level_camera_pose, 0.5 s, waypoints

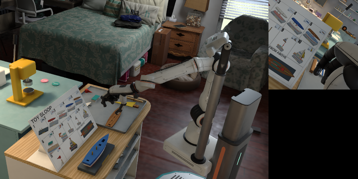R -61 916 1413, -27 96 1, -92 -26 30, 40, tips 22 23 174, 22 106 167, 9 62 105, -14 57 94, -30 55 85. Base. Camera 1070, 4 48 88, 100 -9 0
R485729603473596501408474530040t500500500i500500500m500500500r500500500l500500500 B500500500

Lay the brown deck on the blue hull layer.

R489745625491600501405491529033t499507494i501497501m500500497r500500497l500500498
